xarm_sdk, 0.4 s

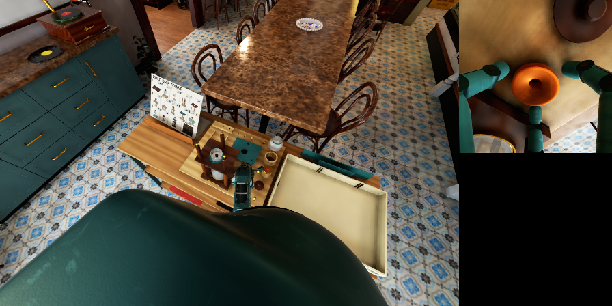R 416 204 30, 0 0 -100, -92 -39 0, 72, tips 0 -45 153, 38 22 153, -38 22 153. Base. Head 38 59. Camera 84 42 934, 41 32 -85, 62 -79 0
arm.set_servo_cartesian([415.7, 203.9, 29.5, 179.9, 0.2, -67.3])
arm.set_gripper_position(414)
arm.move_thumb(0.0, -44.6, 152.6)
arm.move_index(38.2, 22.1, 152.6)
arm.move_middle(-38.2, 22.1, 152.7)
base.move(0.0, 0.0, 0.0)
head.move(38.1, 58.6)

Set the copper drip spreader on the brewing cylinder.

arm.set_servo_cartesian([415.6, 203.7, 29.6, 180.0, 0.2, -67.3])
arm.set_gripper_position(218)
arm.move_thumb(0.0, -28.9, 152.7)
arm.move_index(24.8, 14.7, 152.6)
arm.move_middle(-25.4, 14.4, 152.8)
